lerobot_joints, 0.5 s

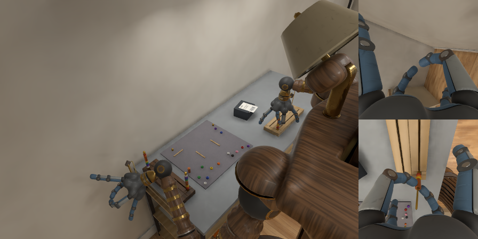R joints 105 74 -100 121 71 -89 -117, 418 -585 943, 0 0 -100, -69 72 0, 12, tips 0 -16 162, 116 0 177, 0 16 163, -115 0 177. L joints 68 22 -75 123 -43 -97 127, 646 508 1066, 43 83 -36, 79 -54 -28, 12, tips 0 16 163, 144 0 159, 0 -16 163, -143 0 160. Torso joints 393. Base. Camera -98 653 2023, 60 -49 -63, -69 -72 -10
{"right_j1.pos": 105.1, "right_j2.pos": 74.2, "right_j3.pos": -99.9, "right_j4.pos": 120.5, "right_j5.pos": 71.2, "right_j6.pos": -89.5, "right_j7.pos": -117.1, "right_grip.pos": 6, "right_thumb_x.pos": 0.0, "right_thumb_y.pos": -15.9, "right_thumb_z.pos": 162.4, "right_index_x.pos": 115.6, "right_index_y.pos": 0.3, "right_index_z.pos": 177.0, "right_middle_x.pos": 0.1, "right_middle_y.pos": 15.7, "right_middle_z.pos": 162.8, "right_ring_x.pos": -115.1, "right_ring_y.pos": 0.0, "right_ring_z.pos": 176.9, "left_j1.pos": 68.2, "left_j2.pos": 21.6, "left_j3.pos": -74.6, "left_j4.pos": 122.6, "left_j5.pos": -43.1, "left_j6.pos": -97.3, "left_j7.pos": 127.0, "left_grip.pos": 6, "left_thumb_x.pos": 0.0, "left_thumb_y.pos": 16.0, "left_thumb_z.pos": 162.6, "left_index_x.pos": 144.0, "left_index_y.pos": 0.2, "left_index_z.pos": 159.5, "left_middle_x.pos": 0.2, "left_middle_y.pos": -15.6, "left_middle_z.pos": 162.6, "left_ring_x.pos": -143.1, "left_ring_y.pos": 0.0, "left_ring_z.pos": 160.2, "t1.pos": 393.1, "forward.pos": 0.0, "left.pos": 0.0, "turn_left.pos": 0.0}

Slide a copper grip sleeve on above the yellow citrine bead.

{"right_j1.pos": 105.1, "right_j2.pos": 74.3, "right_j3.pos": -99.9, "right_j4.pos": 120.5, "right_j5.pos": 71.3, "right_j6.pos": -89.5, "right_j7.pos": -117.1, "right_grip.pos": 11, "right_thumb_x.pos": 0.0, "right_thumb_y.pos": -21.1, "right_thumb_z.pos": 162.0, "right_index_x.pos": 120.8, "right_index_y.pos": 0.3, "right_index_z.pos": 175.0, "right_middle_x.pos": 0.1, "right_middle_y.pos": 21.4, "right_middle_z.pos": 162.5, "right_ring_x.pos": -120.4, "right_ring_y.pos": 0.0, "right_ring_z.pos": 174.9, "left_j1.pos": 68.2, "left_j2.pos": 21.6, "left_j3.pos": -74.6, "left_j4.pos": 122.6, "left_j5.pos": -43.1, "left_j6.pos": -97.3, "left_j7.pos": 127.0, "left_grip.pos": 6, "left_thumb_x.pos": 0.0, "left_thumb_y.pos": 16.1, "left_thumb_z.pos": 162.6, "left_index_x.pos": 146.3, "left_index_y.pos": 0.2, "left_index_z.pos": 157.3, "left_middle_x.pos": 0.2, "left_middle_y.pos": -15.3, "left_middle_z.pos": 162.0, "left_ring_x.pos": -146.9, "left_ring_y.pos": 0.0, "left_ring_z.pos": 156.5, "t1.pos": 393.1, "forward.pos": 0.0, "left.pos": 0.0, "turn_left.pos": 0.0}
